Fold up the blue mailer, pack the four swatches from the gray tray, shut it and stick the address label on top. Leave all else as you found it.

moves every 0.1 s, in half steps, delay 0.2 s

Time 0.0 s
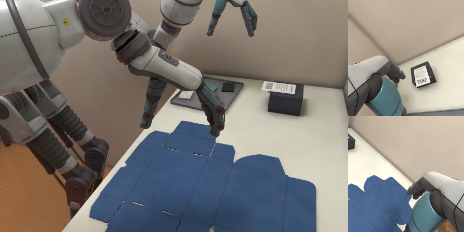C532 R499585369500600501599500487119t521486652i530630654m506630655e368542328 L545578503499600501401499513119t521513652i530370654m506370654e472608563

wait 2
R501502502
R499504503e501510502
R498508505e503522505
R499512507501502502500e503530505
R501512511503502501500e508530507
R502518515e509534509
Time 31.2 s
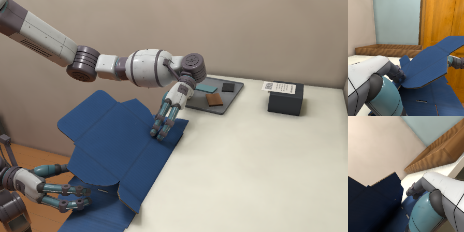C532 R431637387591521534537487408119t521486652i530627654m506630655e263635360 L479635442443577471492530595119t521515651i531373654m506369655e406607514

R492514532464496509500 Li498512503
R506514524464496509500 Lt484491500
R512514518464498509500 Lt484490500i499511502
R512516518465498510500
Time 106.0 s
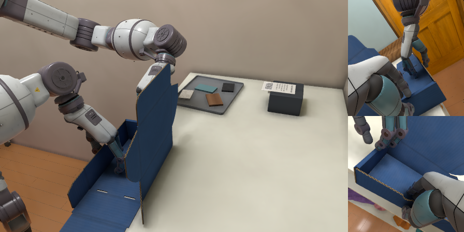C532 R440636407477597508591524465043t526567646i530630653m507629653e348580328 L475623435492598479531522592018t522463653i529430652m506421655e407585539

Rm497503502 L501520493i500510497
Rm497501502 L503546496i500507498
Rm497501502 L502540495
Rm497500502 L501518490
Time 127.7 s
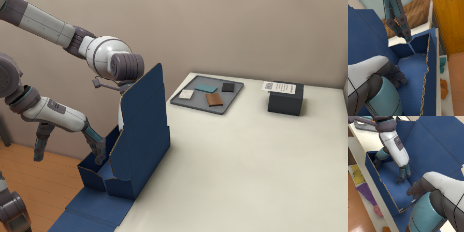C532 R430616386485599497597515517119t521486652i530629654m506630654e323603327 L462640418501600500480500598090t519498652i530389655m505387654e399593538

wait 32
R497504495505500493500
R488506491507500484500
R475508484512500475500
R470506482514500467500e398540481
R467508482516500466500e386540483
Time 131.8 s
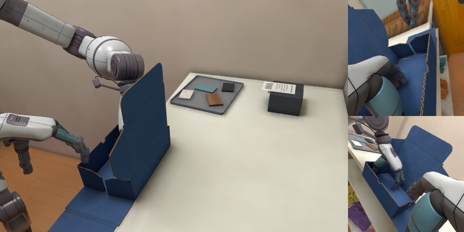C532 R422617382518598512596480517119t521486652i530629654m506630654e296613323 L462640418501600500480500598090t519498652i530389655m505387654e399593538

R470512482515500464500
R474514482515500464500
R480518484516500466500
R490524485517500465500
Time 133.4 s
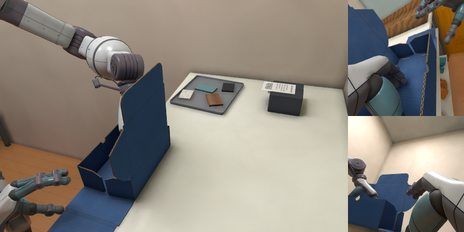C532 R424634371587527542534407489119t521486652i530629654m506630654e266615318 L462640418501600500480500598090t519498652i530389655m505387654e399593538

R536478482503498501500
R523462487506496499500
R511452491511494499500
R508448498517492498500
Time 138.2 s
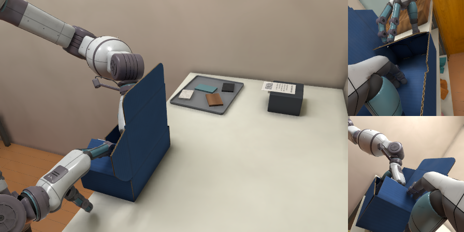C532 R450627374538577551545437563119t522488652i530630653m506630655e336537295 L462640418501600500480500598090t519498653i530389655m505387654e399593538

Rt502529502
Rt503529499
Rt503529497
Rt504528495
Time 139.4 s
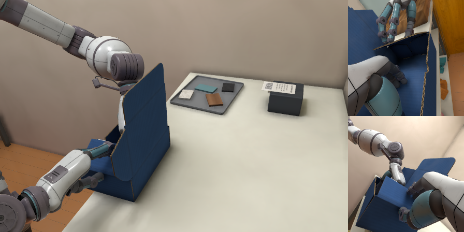C532 R450627374537577551545437563049t531561648i530630653m506630655e336537295 L462640418501600500480500598090t519498653i530389655m505387654e399593538

R522512502485482510500e545470532
R523514504478478514500e558458543
R522510502474478515500t499502499e558450548
R518512504472482515500t497505497e557452549
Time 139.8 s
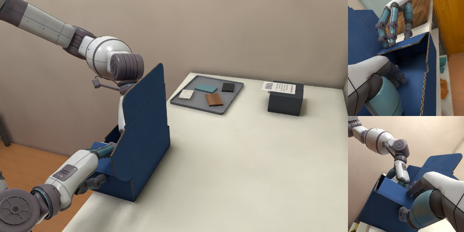C532 R452628374528583548542444572049t532561648i530629653m506631655e342534299 L462640418501600500480500598090t519498653i530389655m505387654e399593538

R516516505469484515500t495504497e552454549
R516522505468488516500t494503497e549460551
R513536507471492514500t494502497e541476546
R511546508475498509500e532494537
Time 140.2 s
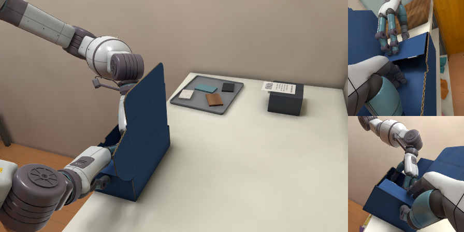C532 R454630373514593533536464586044t530565645i530629653m506631655e353525308 L462640418501600500479500598090t520498653i529389655m505387654e399593538

R507550508485500506500e517516523
R506540506493500504500e509524511
R503532505e506520506
Re505506504 L496532502
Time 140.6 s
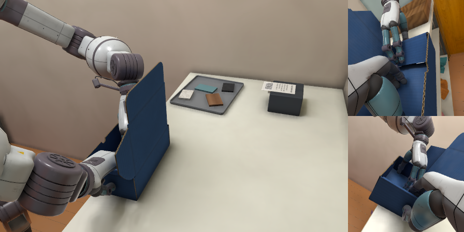C532 R455636373509597521535478591044t526567642i530630653m506631655e359523315 L462640418501600500479501598090t521499653i529389655m505388654e398593538

hold
hold
Rt499497505i500496501m499492500
Rt500500505i500493502m499484501
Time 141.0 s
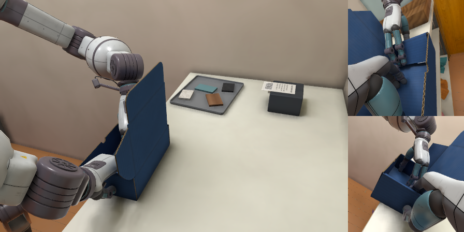C532 R455639373508598520536478591044t525566642i530630653m506631655e359526315 L462640418501600500479501598091t520500652i529389655m505389654e398593538

Rt501503504
Rt501502503
Rt501502501
Rt501500499
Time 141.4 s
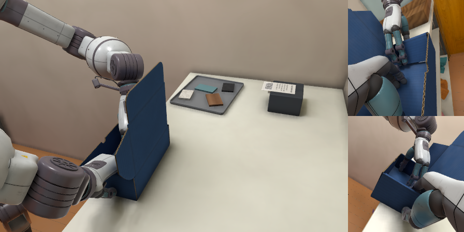C532 R455639374508598520535479591038t525565647i530624655m506621655e359525315 L462640418501600500479501598091t520500652i529389655m505388654e398593538

Rt499491502
hold
hold
Rt500503498
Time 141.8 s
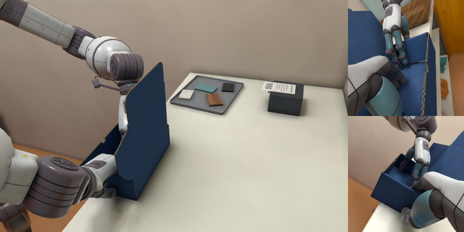C532 R455639374507598520535479591039t525561649i530623655m505618656e359525315 L462640418501600500479501598091t520500652i529389655m505388654e398593538

Rt501504498
hold
Rt501505498i500500499m500492499
Rt501507496i500488502m500484499
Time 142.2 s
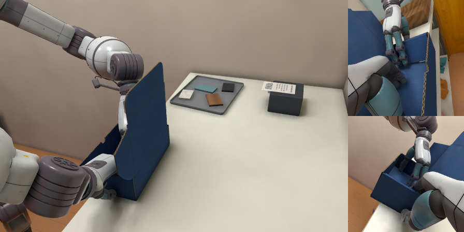C532 R455640374508598520535479591040t524560649i530623655m505617655e359526315 L461640418501600500479501598091t520499652i529389655m505388654e398593538

Rt501507496i501484502
Rt501507496i503484502
Rt501508496i502484501
Rt501509495i500484500
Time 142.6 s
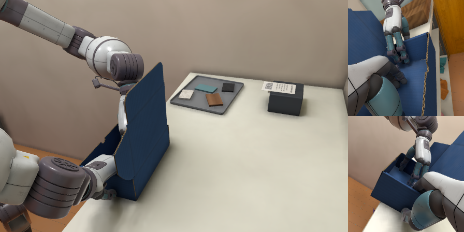C532 R455640374507598519535479591028t525562647i530613657m505607655e359526315 L461640418501600500479501598091t521499652i529389655m505388654e398593538

Rt501510495i500484499
Rt501511494i500484499
R504502498t501514493m500495499
hold
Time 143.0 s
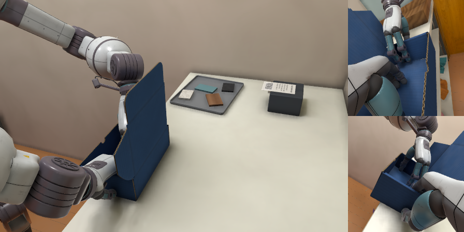C532 R455640374507598519536479591022t525561647i532602657m506604655e359526316 L461640418501600500479501598091t521499652i529389655m505388654e398593538

Rt497501501m500497499
Rt497501501m500495499
Rt497503500m500493499
Rt498505498i498500499m500493501
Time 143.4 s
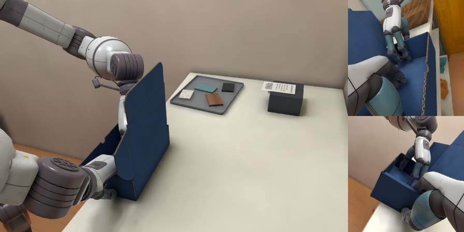C532 R455640374508598520536479591016t524561648i532596657m506599654e359526315 L461640418501600500479501598091t521499652i529389655m505388654e398593538

Rt498507496i498485497m499493502
Rt497505496m499492502
Ri499486498m498492502
Rt497505496m499492502
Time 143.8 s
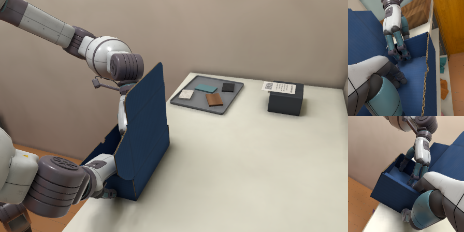C532 R455640374508598520536479591012t524561649i531592656m505594655e359525315 L461640418501600500479501598091t521499652i529388655m505388654e398593538

Rt498509495m500491501
Rt499512495m501491500
Rt499515494m501492499
hold
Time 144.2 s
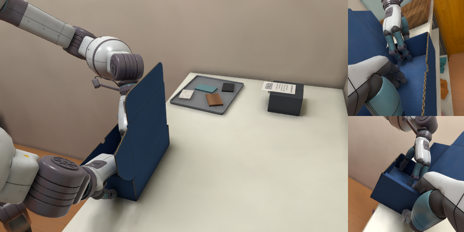C532 R455640374508598520535479591009t522560648i530588656m503589658e359525315 L461640418501600500479500598091t521499653i529388655m505388654e398593538

hold
Rt497502499
hold
Rt498501499
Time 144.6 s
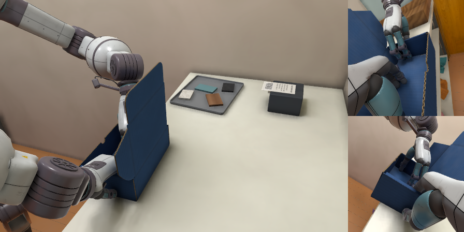C532 R455640374508598519536479591004t522563648i530586656m504587658e359525315 L461640418501600500479500598091t521499653i529388655m505388654e398593538

Ri500494499
R504506498t499504498i499492498
R504510498t499506498i499491498e495514496
R505514497e493522495
R505518497e493524495
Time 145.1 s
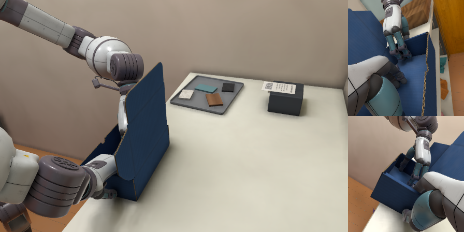C532 R455640374507598519536479591005t522560648i530585656m504586658e359525315 L461640418501600500479500598091t521499653i529388655m505388654e398593538

R504522498t499502499e495524496
R504524498t499503499e496524497
Rt500503499e498518501
Rt500504499
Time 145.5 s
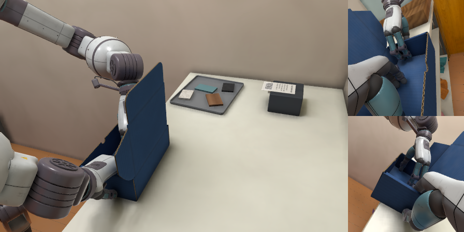C532 R455640374508598520535479591004t522561648i529585655m504586658e358529314 L461640418501600500479500598091t521498653i529388655m505387654e398593538

Rt500505499
Rt500506499
Rt500502499i500493498m500496499
R504524500t500501500i500497500m500498500
Rt500499500i500499500m500499500
Rt500499500i500501500m500501500
Rt500498500
Ri500501500m500502500
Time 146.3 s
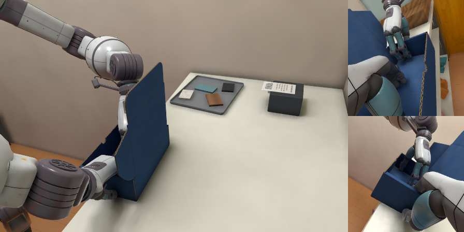C532 R455640374508598520536478591004t523561648i530586656m504586658e357530314 L461640418501600500479500598091t521498653i529387655m505387654e398593538

Rt500497500i500502500m500503501
Rt500497500m500504501
R504518498m499505502
R504508498i499501500m499505502
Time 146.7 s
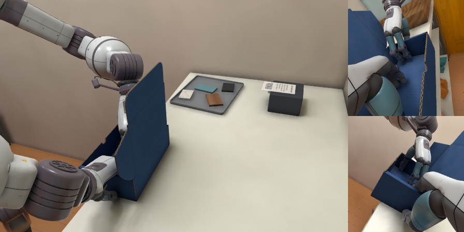C532 R455641374508598520535478591008t523559648i530588655m504587657e357530314 L461640418501600500479500598091t521498653i529387655m505387654e398593538

R503492501m499505502e497494495
R503460501m499504502e485484481
R500426500t500497502i500498500m500498500e475472468
R498406501t499488504i501496500m502492498e473458467
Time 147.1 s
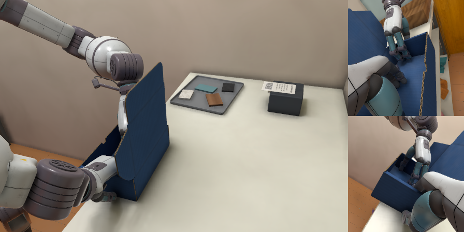C532 R455640374508598520535479591014t522557648i529590655m504591658e357530313 L461640418501600500479500598091t521499653i529388655m505387654e398593538

R492410502500498500500t499485504i501495499m502490497e478448473
R486448503500494500500t499487503i501496499m502492497
R479496503501492502500t500492501i500496499m501495498
R485532502t500495501i500497500m500497499
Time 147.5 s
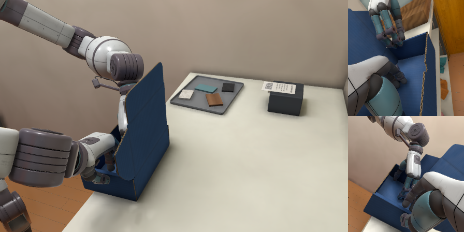C532 R454624374508598519536479591017t522550651i529587655m505587658e351521306 L461640418501600500479500598091t521499653i529388655m505388654e398593538

R498540496501498502500i500497500
R504538498t500497500i500497500
R504542498t500498500i500497500m500499501
R505540502t500499500
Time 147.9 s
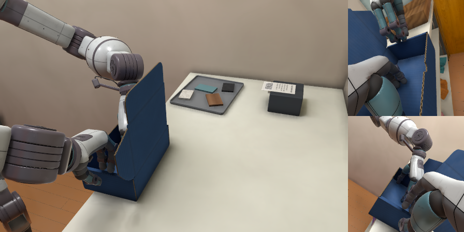C532 R450622375507598520532479592022t521539653i530582655m506580654e350521305 L461640418501600500479500598091t521499653i529388655m505387654e398593538

R506538506
R508536510
R509536511
R507534508
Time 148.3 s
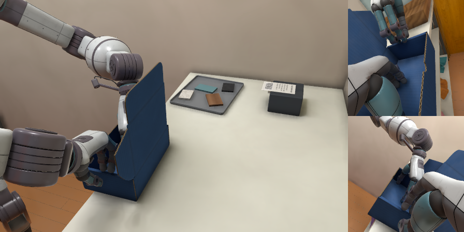C532 R451623376509597521531477592020t521537653i530578654m506577651e350524305 L461640418501600500479500598091t521498653i529387655m505387654e398593538

hold
Rm499508508
Rm499510509
Rt500497500i500503500m499515510
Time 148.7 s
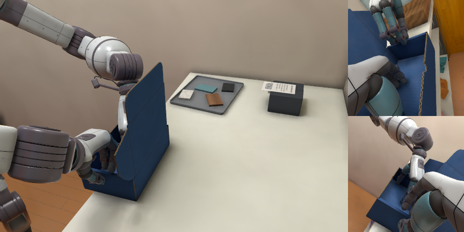C532 R451624377509598520532478592018t521537653i530579654m506571648e351523306 L461640418501600500479500598091t521498653i529387655m505387654e398593538

Rt500494500i500506500m499523511
Rt500491500i500509500m499526511
Rt500489500i500511500m499529510
Rt500489500i500511500m499540509
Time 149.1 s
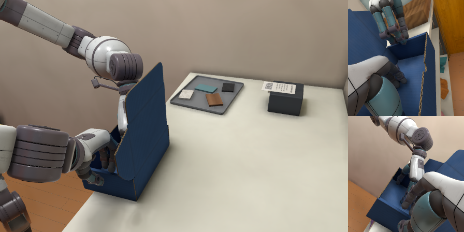C532 R451623377509598520532478592025t521533653i530583654m506573650e351523306 L461640418501600500479500598091t520498653i529387655m505387654e398593538

Rt500488500i500511500m499541509
Rt500488500i500511500m500517498
Rt500488500i500511500m500501496
Rt501489500i500511500
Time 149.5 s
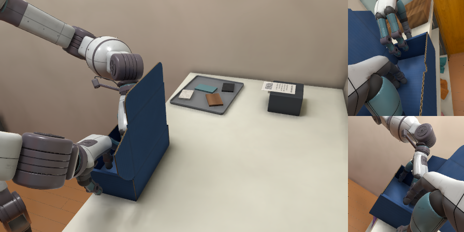C532 R451628378507598520532479592065t521520653i530597655m505613659e352525307 L461640418501600500479500598091t521499653i530388655m505388654e398593538

Rt501489500i500511500m500501498
hold
Rt500495500
hold
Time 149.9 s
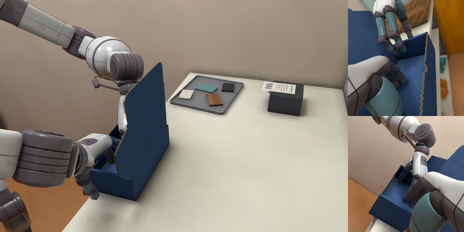C532 R451627377507598519532479593082t521508653i530609655m505611655e352525307 L461640418501600500479500598091t521499653i530388655m505388654e398593538

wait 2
R503496501
R504482503
R503456501500498500500
R502436499499496498500
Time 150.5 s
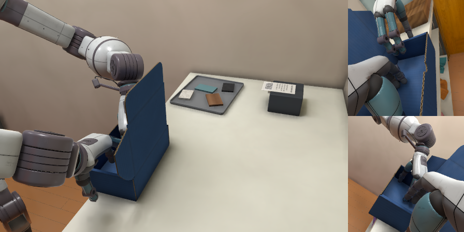C532 R451627377507598519532479593090t521502653i530613655m505613655e352524307 L461640418501600500479500598091t521499653i530388655m505388654e398593538

R512434489493490495500
R524446482487480489500
R535458476482474485500
R537466475482474485500e513480516
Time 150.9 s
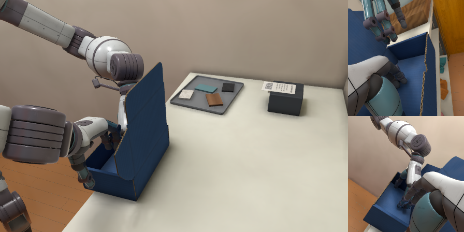C532 R452614376509598517528481594090t521502653i530613655m505613655e351514306 L461640418501600500479500598091t521499653i530388655m505388654e398593538

R538466474482474485500e508498510
R538468477482474485500e506514506
R546460493485480485500e514522513
R556456515488486491500e522532524
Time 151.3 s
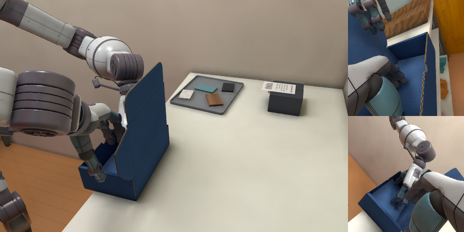C532 R458606372517598508510490599090t521502653i530613655m505613655e354510309 L461640418501600500479500598091t521499653i530388655m505388654e399593538

R542466539493494495500e522532522
R519484551497504499500e509528509
R501494543500518500500e492514490
R493502524500530500500e478504476
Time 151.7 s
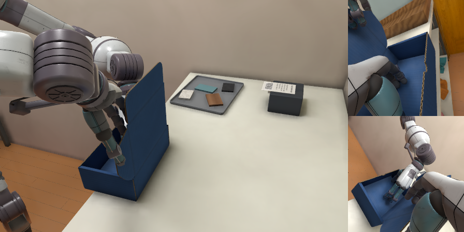C532 R468596373525597501495500600091t521502653i530613655m505613655e357516313 L461640418501600500479500598091t521499653i530388655m505388654e398593538

R489504517500536500500e473494472
R488508523502536499500t501502500e478478478
R489512538500532496500e490458490
R491516553498524492500t503503501
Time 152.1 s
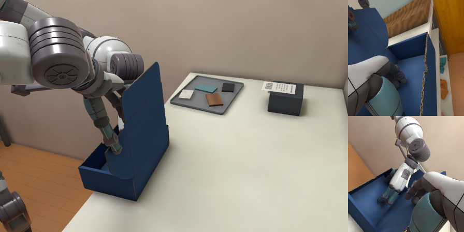C532 R466595380525597496514501599091t519501653i530613655m506613655e354518310 L461640418501600500479500598091t521499653i530388655m505388654e398593538

R498520563498512492500t503504501m500503500e510478515
R509518561500502491500t502506501m500501500e515520515
R516522550501494493500t502508501e513550511
R519520535499492494500e512558509
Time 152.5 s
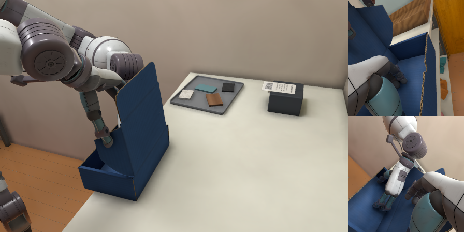C532 R464596389529595490531501595095t521498653i530613655m506613655e354509310 L461640418501600500479500598091t521499653i530388655m505388654e398593538

R517510518t502509501e506538506
R507508508t501509501e500520500
R499500489501502502500t500508501e490516490
R494498473503504505500
